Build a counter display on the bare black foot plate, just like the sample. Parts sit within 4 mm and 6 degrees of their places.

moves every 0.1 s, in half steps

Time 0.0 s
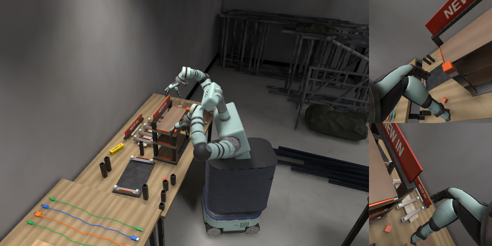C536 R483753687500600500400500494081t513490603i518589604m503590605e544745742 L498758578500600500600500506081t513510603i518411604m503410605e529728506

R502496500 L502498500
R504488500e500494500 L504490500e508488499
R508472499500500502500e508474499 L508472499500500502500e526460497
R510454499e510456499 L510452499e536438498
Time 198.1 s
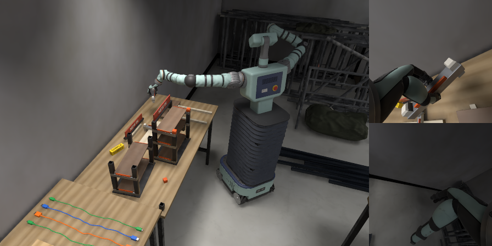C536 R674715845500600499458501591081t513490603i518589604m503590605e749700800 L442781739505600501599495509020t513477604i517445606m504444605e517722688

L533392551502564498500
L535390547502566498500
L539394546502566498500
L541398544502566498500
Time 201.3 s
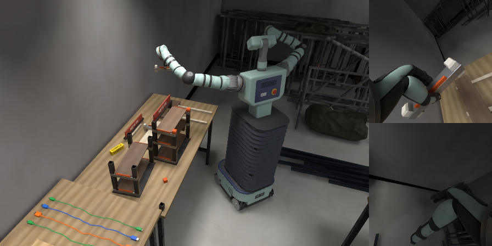C536 R664715828500600499456501590081t513490603i518589604m503590605e741699786 L467725740500600500501500400020t513477604i517445606m504444605e513710671

B468533509
B465537510
B463540511
B460542511
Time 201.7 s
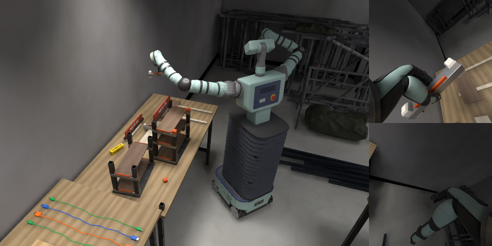C536 R652715807500600499453501588081t513490603i518589604m503590605e731699768 L458725713500600500504500400020t513477604i517445606m504444605e506710647

B457545512
B456547513
B454549513
B452551514
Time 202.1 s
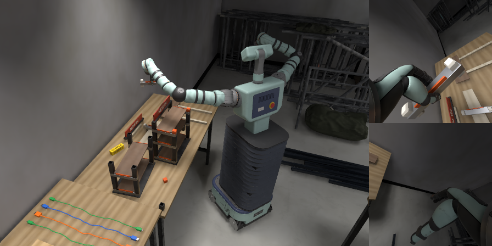C536 R637715780500600499450501586081t513490603i518589604m503590605e718699745 L447725678500600500508500400020t513477604i517445606m504444605e498710615

B451552514
B450552514
B450552514
B450553514
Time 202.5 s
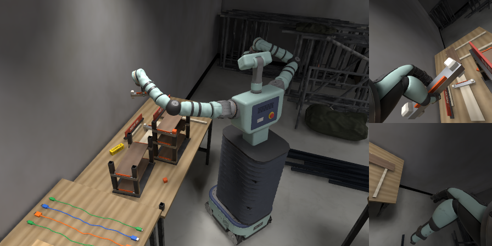C536 R624715753500600500446501584081t513490603i518589604m503590605e705699718 L438725644500600500511500401020t513477604i517445606m504444605e491710579

B450553514
L504496500 B450552514
B451551514
B453550514
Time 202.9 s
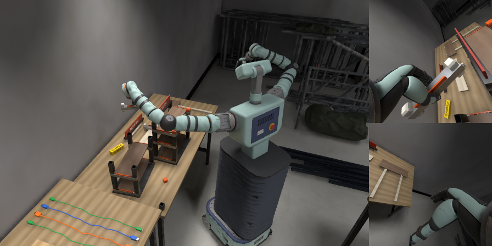C536 R609715718500600500442501582081t513490603i518589604m503590605e693699691 L429725600500600501516501401020t513477604i517445606m504444605e485710542

B454549514
B455547513
B458544512
B461542511
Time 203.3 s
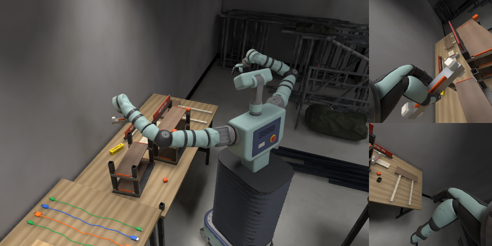C536 R600715693500600500439501580081t513490603i518589604m503590605e683699666 L423725569500600501520501402020t513477604i517445606m504444605e481710509

B463540510
B465537510
Lt502484495m499503499 B469533509
B472529508
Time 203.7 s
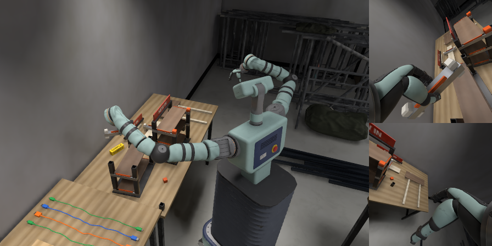C536 R591715669500600500437500578081t513490603i518589604m503590605e676699646 L419725539500600501523501403020t513477604i517444606m503444605e479710483

B475526507
B479522506
B484518505
B487514504
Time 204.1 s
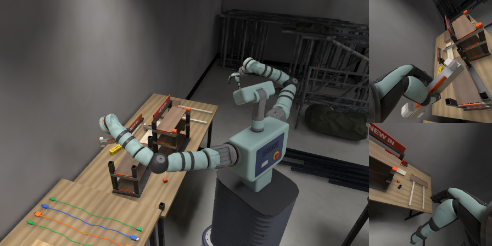C536 R587715656500600500435500576081t513490603i518589604m503590605e672699634 L417725523500600501525501403020t513477604i517444606m502444605e478710467

B491510502
B495506501
hold
hold
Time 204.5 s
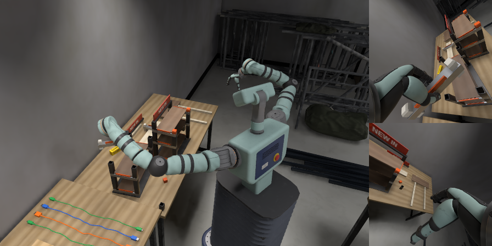C536 R586715653500600500435501576081t513490603i518589604m503590605e671699630 L417725520500600501525500403020t513477604i517444606m502444605e477710463

hold
hold
hold
L506514499500508500500
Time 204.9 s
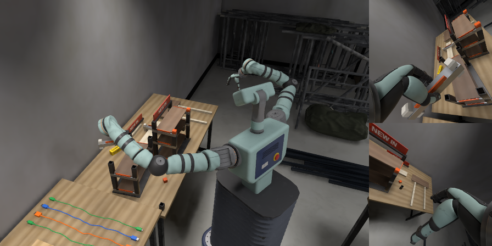C536 R586715654500600499435501576081t513490603i518589604m503590605e671699630 L417725520500600500525500403020t513477604i517444606m502444605e478710462

L507538507500518500500
L508564515500528500500
L510584519500536500500
L510596519500542500500
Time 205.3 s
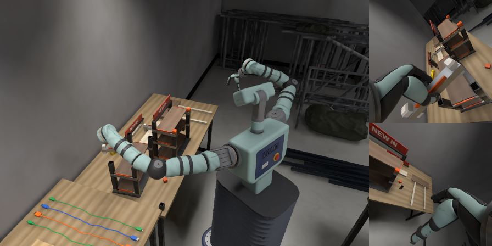C536 R586715654500600499435501576081t513490603i518589604m503590605e671699630 L418742524500600500501500400020t513477604i517444606m502444605e476716464

L510596517500542502500
L510582515500534502500
L509564511500522500500
L507538505500512500500
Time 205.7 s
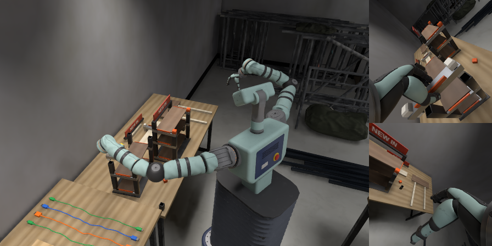C536 R586715654500600500435501576081t513490603i518589604m503590605e671699630 L419760527500600501479501402020t513477604i517444606m502444605e474727469

L506512501t501484495i500512496m501503499
L504500500
hold
hold
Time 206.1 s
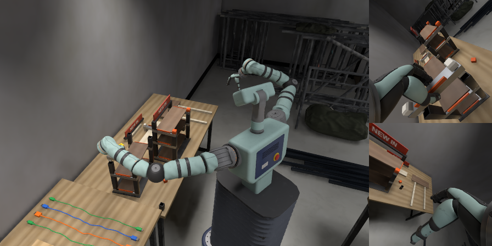C536 R586715653500600500435501576081t513490603i518589604m503590605e671699630 L419761527500600501478501402020t512477604i518445605m503443605e474728470

L504496498
hold
hold
L504494500
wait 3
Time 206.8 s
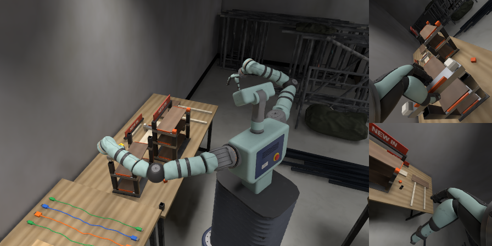C536 R586715654500600500435501576081t513490603i518589604m503590605e671699630 L419761527500600501478501402020t512477604i518445605m503443605e474728469

L504496500
L504500498502498502500
L504502496502496502500
L504502496502496502500
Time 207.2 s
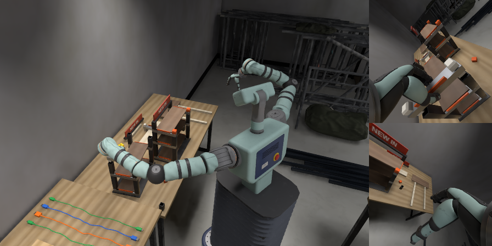C536 R586715654500600500435501576081t513490603i518589604m503590605e671699630 L419762526499600502480501402020t512477604i518445605m503443605e475728468

L504502498502496502500
L504504500502498500500
L504506500
L504506500
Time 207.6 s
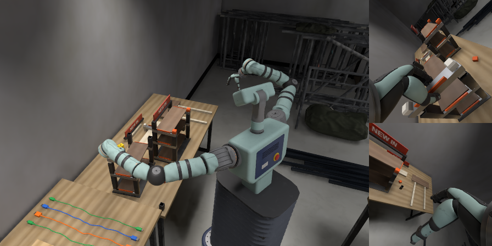C536 R586715654500600500435501576081t513490603i518589604m503590605e671699630 L419765526499600503481502402020t512477604i518445605m503443605e475729467

L504504500
L504504500
L504506498
L504506500t503484495i500511497
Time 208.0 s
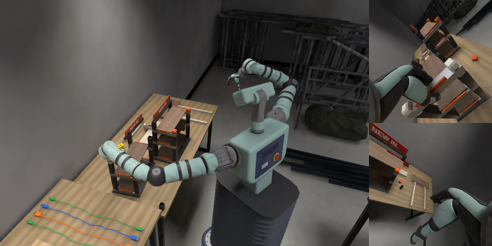C536 R586715654500600500435501576081t513490603i518589604m503590605e671699630 L420767526499600503481502402020t512477604i518445605m503443605e475731467

L502506500
L502506500
L504502500
hold
L504496498
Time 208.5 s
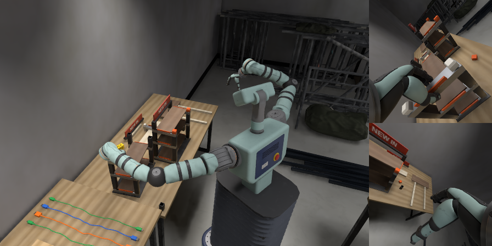C536 R586715654500600500435501576081t513490603i518589604m503590605e671699630 L420769526499600503481503402020t513477604i519444606m503443605e475732467

hold
hold
R496508520498494502500t500505501i500495501m500494500 L502498500t501492498i499506498m500502499
R484522544496488504500t500511501i500489501m500489500 Lt499500500i500501500m500501500
R467546556495476507500t500511501i500488501m500488500 Lt500501500i500499500m500499500
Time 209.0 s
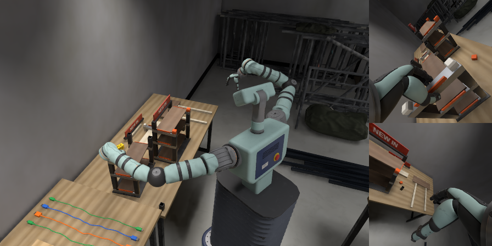C536 R585716656499600498433501574081t513493604i518585605m503586605e669701631 L420769526499600503481503402021t513477604i519444606m503443605e475732467

R451570549493462509500t500512500i500489500m500488500 Lt500501500i500498500m500498500
R440586522489454511500t500511500i500489500m500488500 Lt500502500i500498500m500497500
R435594488487450511500t500504500i500498500m500499500 L504492498t500499500i500501500m500499500
R438592462487452509500t501517498i500490499m500494499 L504470498t500505500i500494500m500495500
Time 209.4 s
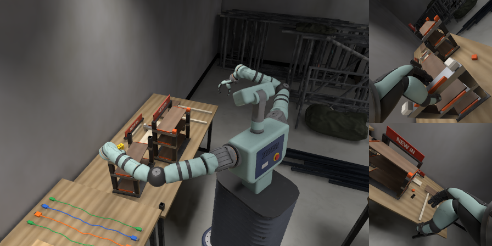C536 R573733664495599490414501552051t513507605i518571606m503571605e662713637 L419769527499600503481502402026t512479604i519442606m503440605e475732467

R443584451487456507500t500504500i500497500m500497500 L504446500t500510500i500490500m500491500
R455564456488466505500t500512499i500492499m500493499 L509436513500504500500t500509500m500493500
R471542467492476503500t500496500i500502500m500499500 L515440529500506500500i499495500
R486520483496488502500i500502500 L518464538500508500500
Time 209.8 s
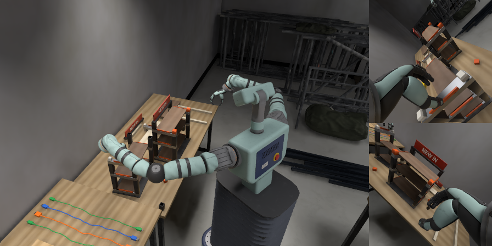C536 R561750654496598479403501522036t513517604i518564605m503566605e655724640 L421757530499600502479502402043t512488605i518433606m503433605e474727469

L520490544500510500500
L526506556500512500500
R504496498500500500500 L530514563500514500500
L530516555500514500500
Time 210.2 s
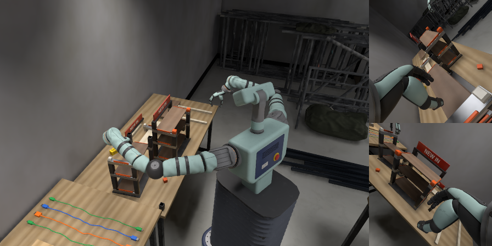C536 R560751653496597478402500521043t513512604i518567605m503568605e654725640 L426758542500600502470502405044t512488605i518432606m503433605e473729476

L530518539500512500500
L555528525500516500500e503514492
L585538510500522500500
L604542492500526500500
